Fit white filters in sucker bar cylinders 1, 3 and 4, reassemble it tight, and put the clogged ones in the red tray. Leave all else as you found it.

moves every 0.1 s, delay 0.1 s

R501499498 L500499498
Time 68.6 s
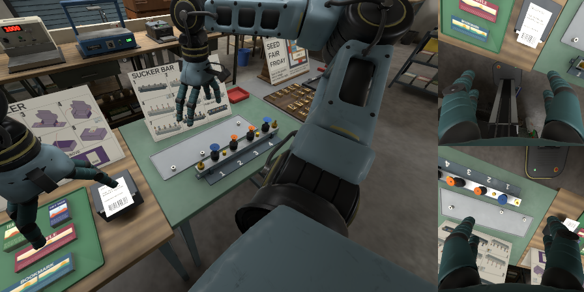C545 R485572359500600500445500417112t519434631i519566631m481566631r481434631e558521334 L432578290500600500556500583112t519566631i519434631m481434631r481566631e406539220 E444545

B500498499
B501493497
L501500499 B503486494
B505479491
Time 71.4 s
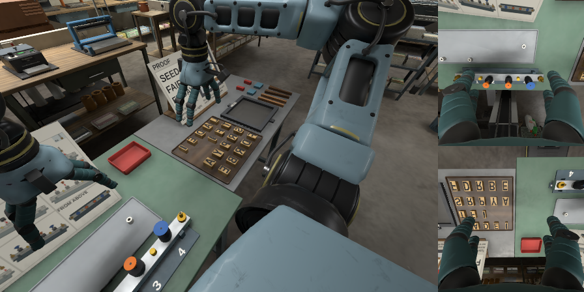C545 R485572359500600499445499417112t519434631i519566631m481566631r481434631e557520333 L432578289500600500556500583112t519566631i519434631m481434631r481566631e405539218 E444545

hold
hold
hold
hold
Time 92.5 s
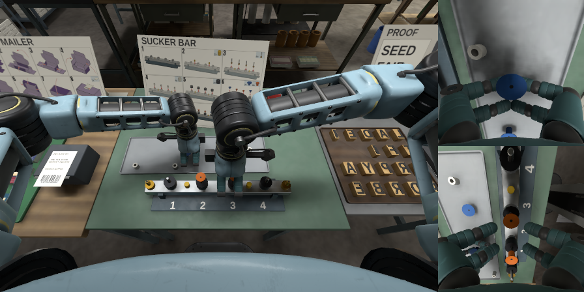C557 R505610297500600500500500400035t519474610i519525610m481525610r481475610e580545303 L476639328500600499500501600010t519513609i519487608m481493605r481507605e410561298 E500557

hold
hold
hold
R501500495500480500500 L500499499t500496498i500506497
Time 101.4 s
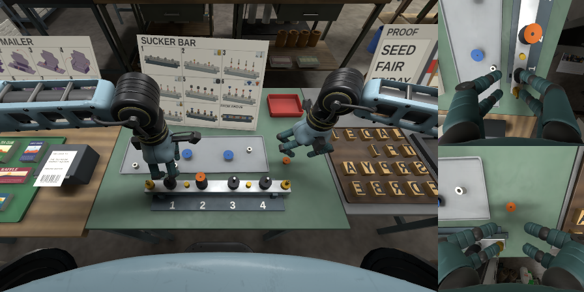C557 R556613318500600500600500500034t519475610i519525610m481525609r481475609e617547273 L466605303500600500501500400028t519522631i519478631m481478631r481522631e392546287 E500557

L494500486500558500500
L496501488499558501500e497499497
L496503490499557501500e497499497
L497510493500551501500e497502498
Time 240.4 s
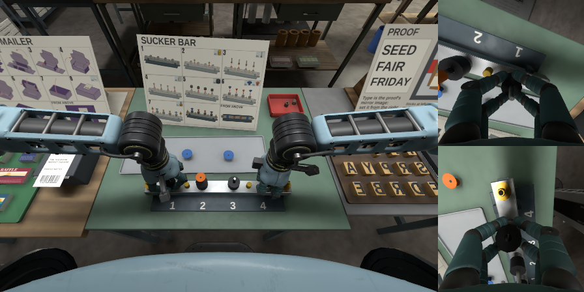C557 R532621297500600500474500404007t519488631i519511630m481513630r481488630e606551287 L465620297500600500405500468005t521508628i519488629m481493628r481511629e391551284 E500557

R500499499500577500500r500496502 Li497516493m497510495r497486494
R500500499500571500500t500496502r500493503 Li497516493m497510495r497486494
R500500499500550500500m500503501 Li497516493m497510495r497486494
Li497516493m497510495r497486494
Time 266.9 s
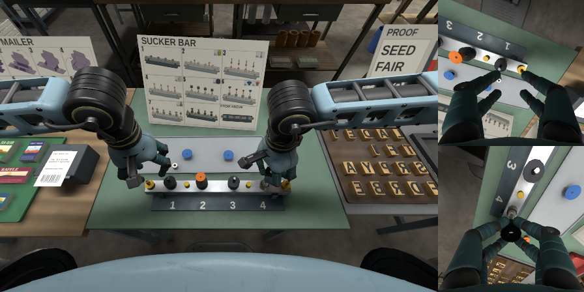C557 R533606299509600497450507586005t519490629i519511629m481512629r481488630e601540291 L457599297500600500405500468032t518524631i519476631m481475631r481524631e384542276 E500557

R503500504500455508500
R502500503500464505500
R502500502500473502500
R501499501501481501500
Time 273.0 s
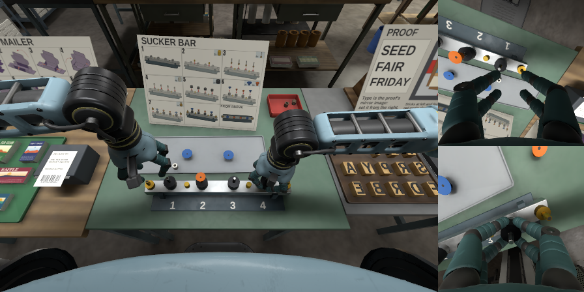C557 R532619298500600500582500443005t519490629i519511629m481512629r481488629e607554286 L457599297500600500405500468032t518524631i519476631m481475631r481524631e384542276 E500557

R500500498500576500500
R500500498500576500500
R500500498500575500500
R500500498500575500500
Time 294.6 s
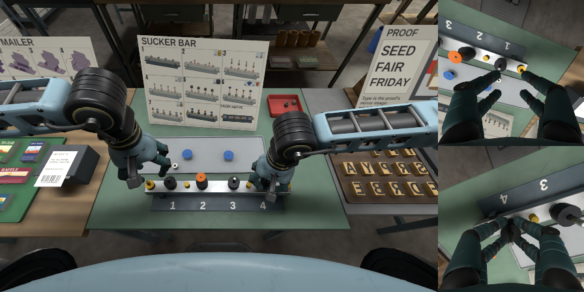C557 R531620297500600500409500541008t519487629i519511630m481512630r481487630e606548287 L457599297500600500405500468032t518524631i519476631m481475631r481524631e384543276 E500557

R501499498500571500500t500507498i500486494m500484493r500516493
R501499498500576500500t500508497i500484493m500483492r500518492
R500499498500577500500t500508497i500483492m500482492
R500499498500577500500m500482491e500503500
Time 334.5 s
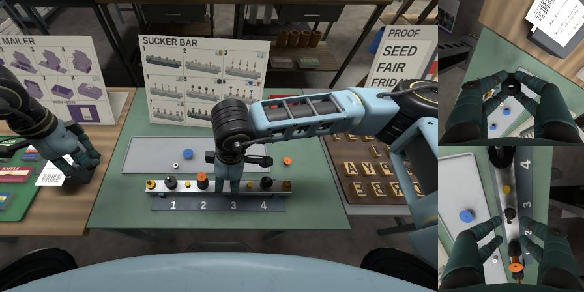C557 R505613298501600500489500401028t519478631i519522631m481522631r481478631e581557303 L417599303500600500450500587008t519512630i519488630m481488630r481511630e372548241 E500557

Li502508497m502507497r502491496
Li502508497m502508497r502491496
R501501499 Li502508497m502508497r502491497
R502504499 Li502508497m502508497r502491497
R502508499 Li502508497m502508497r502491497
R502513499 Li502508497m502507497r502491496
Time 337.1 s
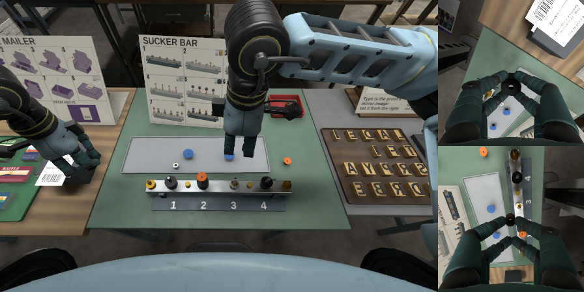C557 R511579307501600501489501401011t519486631i519513631m481507628r481495628e584541301 L417599303500600500450500587008t519512630i519488630m481488630r481511630e372548241 E500557

R543467565505500499500e519482486 Li503508497m503508497r503491496
R544482568506500499500 Li503508497m503508497r503491496
R545492569507500499500 Li503508497m503508497r503491497
R546498568508501499500 Li503508497m503508497r503491497
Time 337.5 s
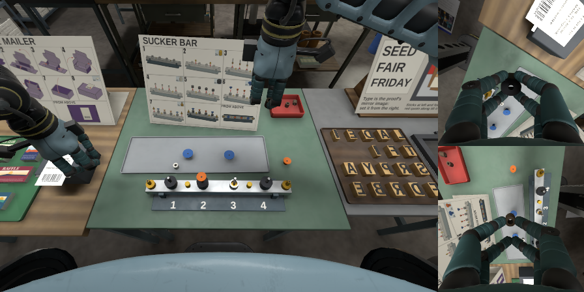C557 R524569329501600506489506401011t519486630i519513631m481507628r481495628e591533296 L417599303500600500451500587008t519512630i519488630m481488630r481511630e372548241 E500557

R546500568509501499500 Li503508497m503508497r503491496
R546501568509501499500 Li503508497m503507497r503491496
R546501568509500499500 Li503508497m503507497r503491496
R546501569508500499500 Li503508497m503508497r503491496
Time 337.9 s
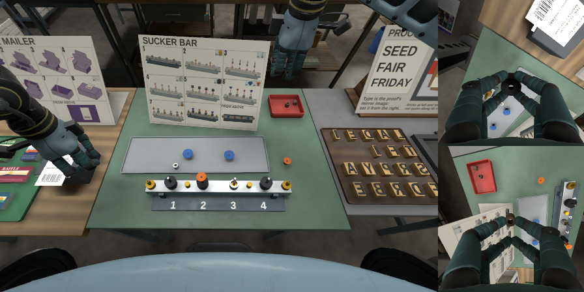C557 R538568352501599514488514402011t519486630i519513631m481507628r481495628e593535295 L417599303500600500450500587008t519512630i519488630m481488630r481511630e372548241 E500557

R545506567507500499500 Li503508497m503508497r503491496
R543515565506500499500 Li503508497m503508497r503491496
R539528558506500498500 Li503508497m503508497r503491496
R532543547 Li503508497m503508497r503491496
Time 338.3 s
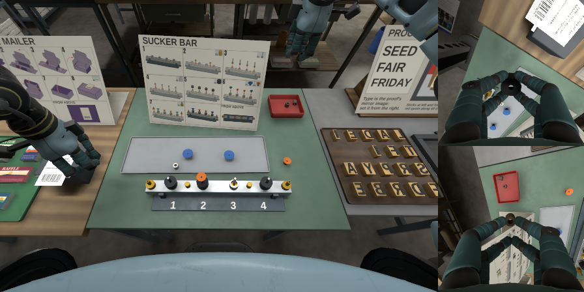C557 R554572377501598520489520403011t519486630i519513631m481507628r481495628e586537299 L417599303500600500450500587008t519512630i519488630m481488630r481511630e372548241 E500557

R523555533 Li503508497m503508497r503491496
R514563519504500499500 Li503508497m503507497r503491496
R508567508 Li503508497m503507497r503491496
R504569502 Li503508497m503508497r503491496
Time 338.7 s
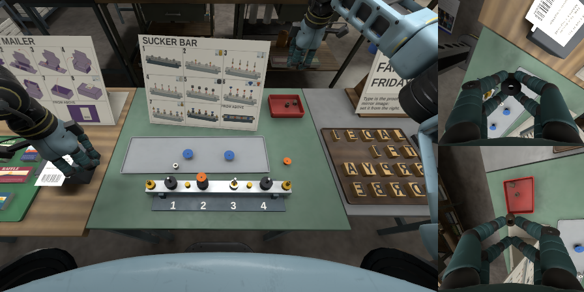C557 R560592386502597523489523403011t519486630i519513631m481507628r481495628e584545301 L417599302500600500450500587008t519512630i519488630m481488630r481511630e372548240 E500557

R502569499 Li503508497m503508497r503492496
R500568498 Li503508497m503508497r503492497
R500565498 Li503508497m503507497r503491497
R500559498 Li503508497m503507497r503491497
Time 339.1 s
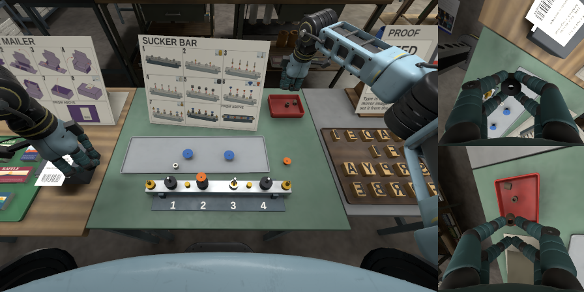C557 R560611387502597523489523403011t519486630i519513631m481507628r481495628e585552301 L417599303500600500450500587008t519512630i519488630m481488630r481512630e371548241 E500557

R500550498 Li503508497m503507497r503491496
R500540498 Li503508497m503507497r503491496
R500530498 Li503508497m503507497r503491496
R500521498 Li503508497m503508497r503491496
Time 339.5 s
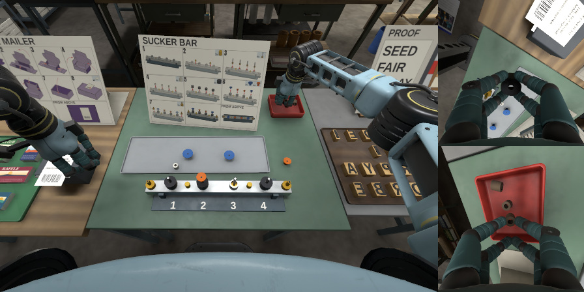C557 R560629387502597524489524403011t519486630i519513631m481507628r481495628e581561301 L417599303500600500450500587008t519512630i519488630m481488630r481511630e372548241 E500557

R501513498t500507498i500486494m500495498r500504498 Li503508497m503508497r503492496
R500506499t500504499i500490496m500501500r500499500 Li503508497m503508497r503492496
Rt500503500i500492497m500502501r500498501 Li503508497m503507497r503491497
Rt500503499 Li503508497m503507497r503491497
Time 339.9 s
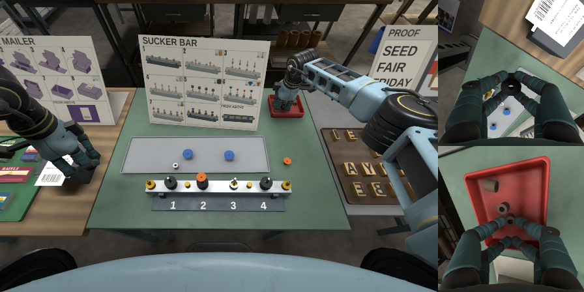C557 R560633387502597524489524404012t519485631i519513631m481508628r481494628e580563301 L417599303500600500450500587008t519512630i519488630m481488630r481512630e372548241 E500557

Li503508497m503507497r503491497
Ri500493497 Li503508497m503507497r503491496
Li503508497m503507497r503491496
Li503508497m503507497r503491496
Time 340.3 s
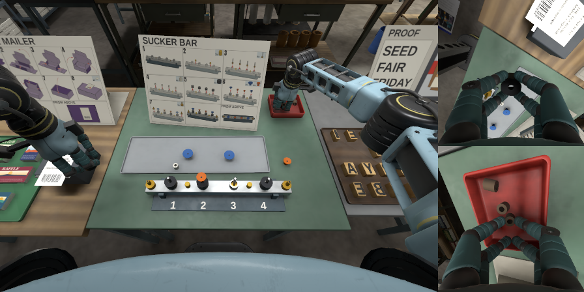C557 R560633387502597524489524404012t519484631i519512630m481509629r481493629e580563301 L417599303500600500450500587008t519512630i519488630m481488630r481511630e372548241 E500557

Rt500503499i500496499 Li503508496m503507497r503491496
R501498498t500501500i500499500 Li503508496m503507497r503492496
R501495498t500498500i500502500m500502500r500498500 Li503508497m503507497r503492496
R501489499t500496500i500504500m500504500r500496500 Li503508497m503507497r503491496
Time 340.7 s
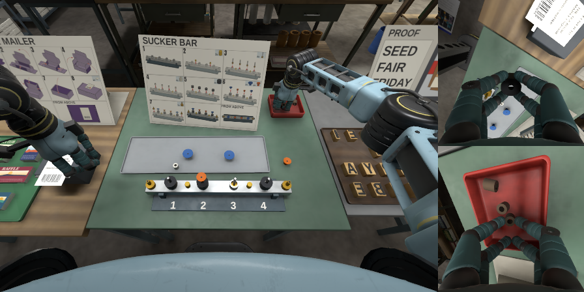C557 R560632387502597524489524404013t519484631i519513631m481509629r481493629e581563301 L417599303500600500450500587008t519512630i519488630m481488630r481512630e372548241 E500557

R501477499t500493500i500508500m500509501r500489501 Li503508497m503507497r503491496
R500462499m500509502r500489502 Li503508497m503507497r503491497
R500447499t500497500m500508502r500490502 Li503508497m503507497r503491497
R500437498m500506501 Li503508497m503507497r503491497
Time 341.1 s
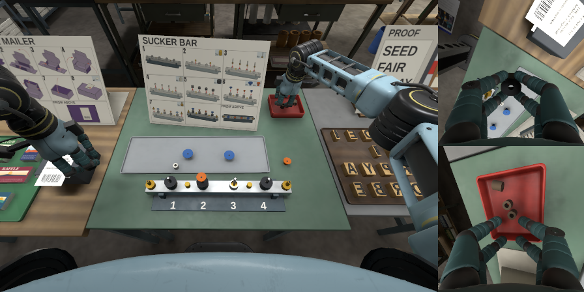C557 R560624387502597524489524404027t519477631i519520631m481517630r481483630e583560301 L417599302500600500450500587008t519512630i519488630m481488630r481512630e372548241 E500557

R501431498t500501500r500496501 Li503508497m503507497r503491496
R500429498 Li503508497m503507497r503491496
R501428499 Li503508497m503507497r503491496
R500428499 Li503508497m503507497r503492496
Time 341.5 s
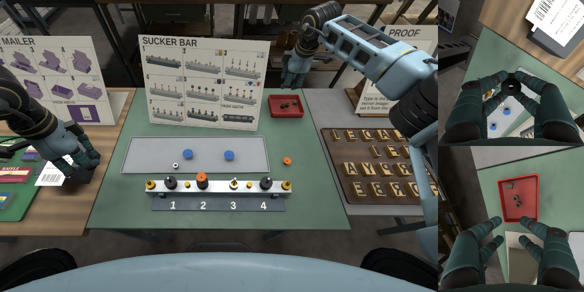C557 R560602387502597524489524404028t519478631i519522631m481521631r481479631e585551301 L417599303500600500450500587008t519512630i519488630m481488630r481511630e371548241 E500557

R498429495499501500500 Li503508497m503507497r503492496
R493433487 Li503508497m503507498r503492497
R484442475499502501500 Li503508497m503507498r503491497
R475456460498503501500 Li503508497m503507498r503491497
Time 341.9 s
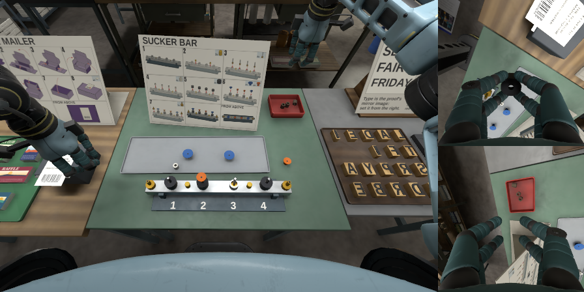C557 R559578385502597524488524404028t519478631i519522631m481522631r481479631e584541301 L417599303500600500450500587008t519512630i519488630m481488630r481512630e372548241 E500557

R465471448497505501500 Li503508497m503507497r503491497
R456485439496506502500 Li503508497m503508497r503491496
R449495436495508502500 Li503508497m503508497r503491496
R444501436494509502500 Li503508497m503507497r503491496
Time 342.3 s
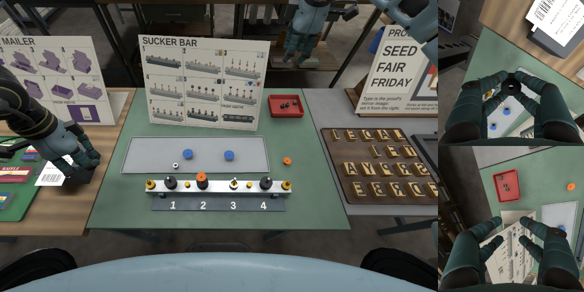C557 R547569368502598522482522404028t519478631i519522631m481522631r481479631e590536298 L417599303500600500450500587008t519512630i519488630m481488630r481511630e371548241 E500557

R439509438493511503500 Lt499495498i503508497m503507497r503492496
R436522441493512503500 Li503508497m503507497r503492496
R433538445493512503500e477510513 Li503508497m503507497r503492496
R430553449492512503500 Lt499496498i503508497m503508497r503491497
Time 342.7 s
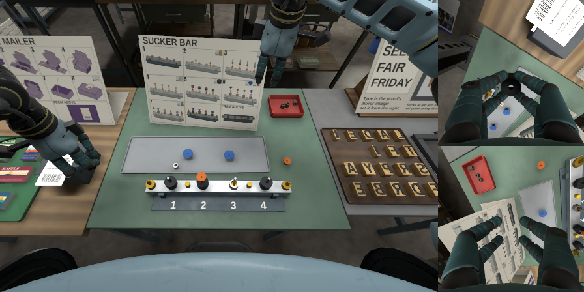C557 R526573348502599516470516406028t519478631i519522631m481522631r481479631e589537298 L417599303500600500450500587008t519512630i519488630m481488630r481511630e372548241 E500557

R427564453492513503500 Li503508497m503508497r503492497
R425570457492513502500 Li503508497m503508497r503492497
R422571461493512502500 Li503508497m503508497r503491497
R420571465494511502500 Li503508497m503508497r503491497
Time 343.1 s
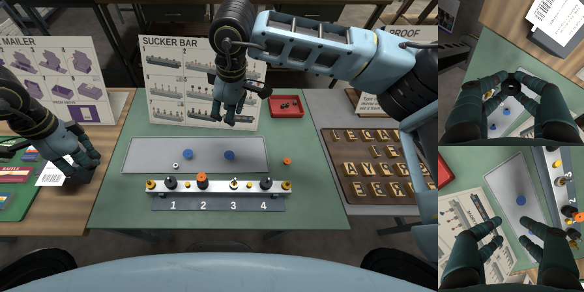C557 R499597331503600506454507411028t519478631i519522631m481522631r481479631e571546305 L417599303500600500450500587008t519512629i519488630m481488630r481511630e372548241 E500557

R419568469496510502500 Li503508497m503508497r503491497
R419562474497508502500 Li503508497m503508497r503491497
R425554478498507502500 Li503508497m503508497r503491496
R436544484499505502500 Li503508497m503508497r503491496
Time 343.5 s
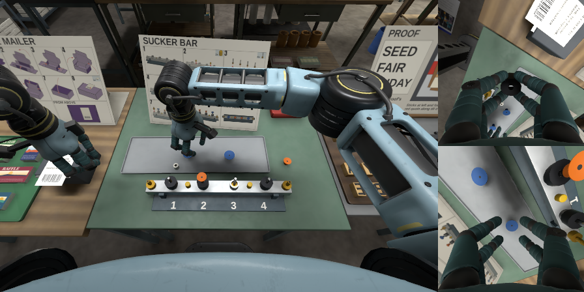C557 R475616324503600501446502416028t519478631i519522631m481522631r481479631e552554306 L417599303500600500450500587008t519512629i519488630m481488630r481511630e372548241 E500557

R452534488499504502500 Li503508497m503508497r503491496
R470523493 Li503508497m503508497r503492496
R484515496 Li503508497m503508497r503492497
Li503508497m503508497r503492497
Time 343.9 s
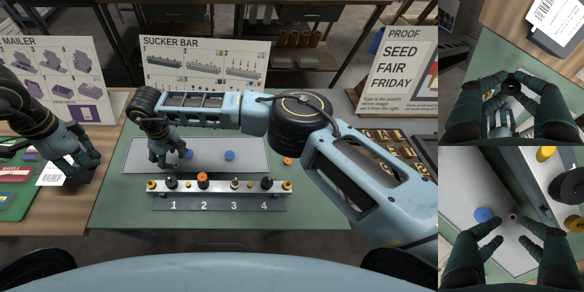C557 R460627320502600499442500418028t519478631i519522631m481522631r481479631e533561301 L418599303500600500450500587008t518512629i519488630m481488630r481511630e372548241 E500557

R498503498 Li503508497m503508497r503492497
Li503508497m503508497r503491496
Li503508497m503508497r503491496
Li503508497m503508497r503491496
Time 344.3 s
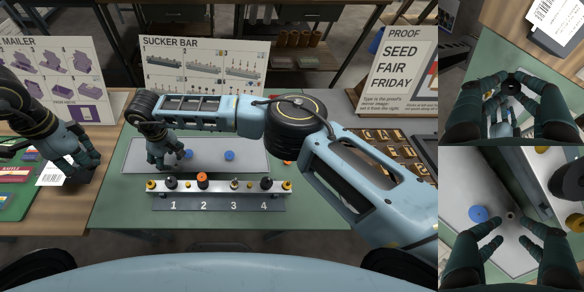C557 R459628320501600499442500418028t519478631i519522631m481522631r481479631e531562300 L418599303500600500450500587008t518512629i519488630m481488630r481511630e372548241 E500557

Li503508497m503508497r503492497
Li503508497m503508497r503492497
Li503508497m503508497r503492497
Li503508497m503508497r503491497
Lt499496499i503508497m503508497r503491496
Li503508497m503508497r503491496
Li503508497m503508497r503491496
R502502498 Li503508497m503508497r503492497
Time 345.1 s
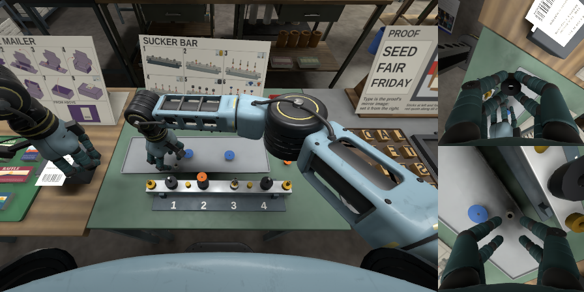C557 R459628320501600499442500418028t519478631i519522631m481522631r481479631e531562300 L418599303500600500450500587008t518512630i519488630m481488630r481511630e372548241 E500557

R502506498 Li503508497m503508497r503492497
R502511498 Li503508497m503508497r503492497
R502513498t500505500i500495500m500496500r500505500 Li503508497m503508496r503491496
R501512499m500490500 Li503508497m503508496r503491496
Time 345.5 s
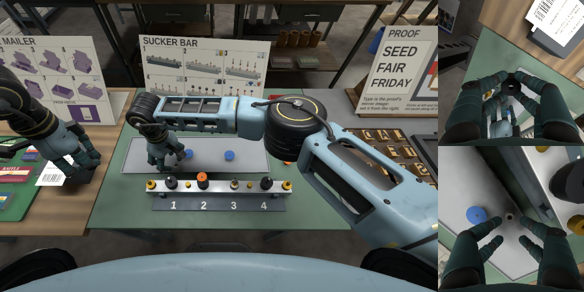C557 R459631320501600499442500418027t519478631i519522631m481522631r481479631e531563299 L418599303500600500450500587008t518512630i519488630m481488630r481511630e372548241 E500557

R501509499t500505500i500495500m500494500r500506500 Li503508497m503508497r503491496
R501505499t500505500i500495500m500496500r500506500 Li503508497m503508497r503491496
Rt500505500i500495500m500497500r500505500 Li503508497m503508497r503492496
Rt500502499i500497499r500503499 Li503508497m503508497r503492496
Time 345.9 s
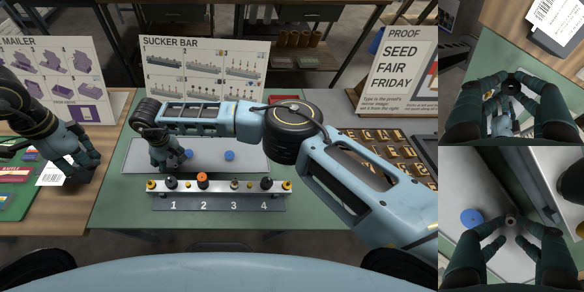C557 R459634320501600499442500418015t519485631i519516631m481515631r481485631e531564299 L418599303500600500450500587008t518512630i519488630m481488630r481511630e372548241 E500557

Rt500505498i500492497m500492497r500507497 Li503508497m503508497r503492496
Rt500509496i500486494m500487494r500513494 Li503508497m503508497r503491497
R501499499t500510496i500484494m500486494r500514494 Li503508497m503508497r503492497
R501493499t500510496i500484493 Li503508497m503508497r503492497
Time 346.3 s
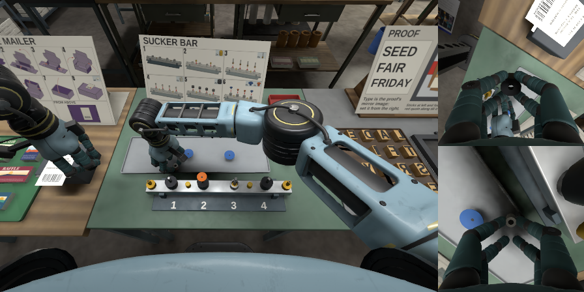C557 R459634320501600499442500418012t519486631i519514631m481508629r481492629e531564299 L418599303500600500450500587008t518512630i519488630m481488630r481511630e372548241 E500557

R501486499 Li503508497m503508497r503491496
R502471499 Li503508497m503508497r503491496
R504457498 Li503508497m503508497r503491496
R511443494500497500500 Li503508497m503508497r503492497
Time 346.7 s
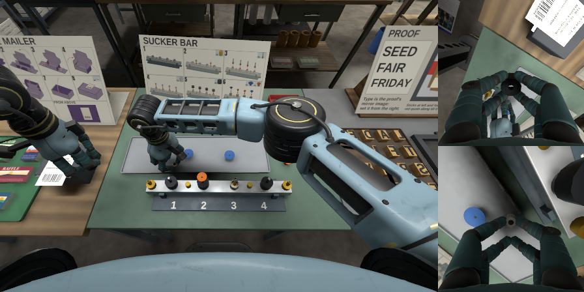C557 R459628320501600499442500418011t519487630i519514630m481506628r481494628e533561300 L418599303500600500450500587008t518512630i519488630m481488630r481511630e372548241 E500557

R521437488500495500500 Li503508497m503508497r503492497
R536441482500490500500 Li503508497m503508497r503492497
R549450476499487500500 Li503508497m503508497r503491496
R558466472499482500500 Li503508497m503508497r503491496
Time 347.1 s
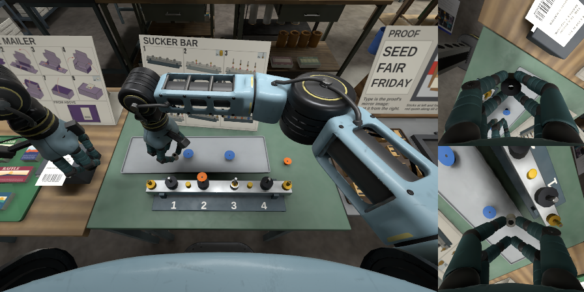C557 R465611317501600500447500415011t519487630i519514630m481506628r481494628e541553304 L418599303501600500450500587008t518512630i519488630m481488630r481511630e372548241 E500557

R563480470499479499500 Li503508497m503508497r503491496
R564491468499477499500 Li503508497m503508497r503492497
R563497468499478498500 Li503508497m503508497r503492497
R559504470499481498500 Li503508497m503508497r503492497
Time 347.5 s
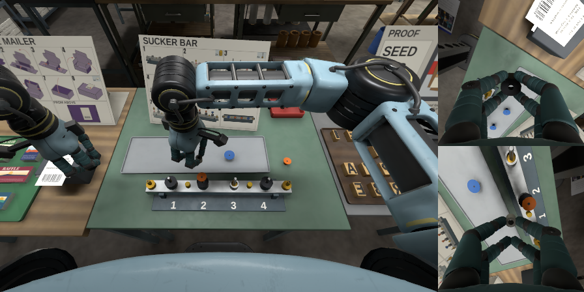C557 R484602308500600501467501406011t519487630i519514630m481506628r481494628e561550307 L417599303501600500451500587008t518512630i519488630m481488630r481511630e372548241 E500557

R553510474498484498500 Li503508497m503508497r503491496
R539511480498489499500 Li503508497m503508497r503491496
R524510487 Li503508497m503508497r503491496
R513507493499497499500 Li503508497m503508497r503492497
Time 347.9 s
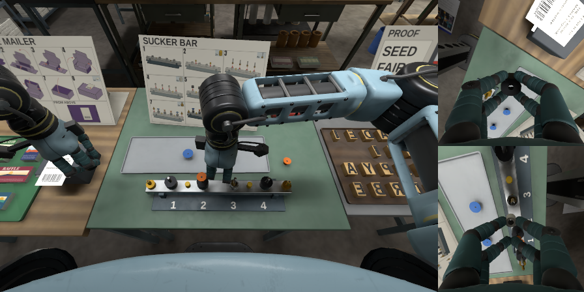C557 R502604299500600501486501401011t519487630i519514630m481506628r481494628e578551304 L417599303501600500451500587008t518512630i519488630m481488630r481511630e372548241 E500557

R507505496 Li503508497m503508497r503492497
Li503508497m503508497r503492497
Li503508497m503508497r503492496
Li503508497m503508497r503491496
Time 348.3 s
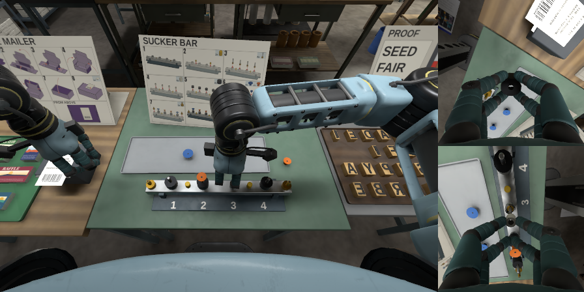C557 R505606298501600500488500401011t519487630i519514630m481506628r481494628e581552303 L417599303500600500450500587008t518512630i519488630m481488630r481511630e372548241 E500557

Li503508497m503508497r503491496
Li503508497m503508497r503492497
R501500499 Li503508497m503508497r503492497
Li503508497m503508497r503492497
Li504508497m503508497r503492497
Li504508497m503508497r503492497
Li504508497m503508497r503492497
Li504508497m503508497r503491497
Li504508497m503508497r503491497
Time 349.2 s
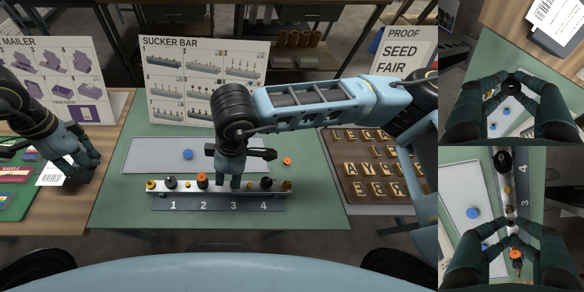C557 R505606298501600500488500401011t519487630i519514630m481506628r481494628e581552303 L417599303500600500450500587008t518512630i519488630m481488630r481512630e372548241 E500557

Li504508497m503508497r503491496
Li504508497m504508497r504492496
Li504508497m504508497r504492496
Li504508497m504508497r504492497
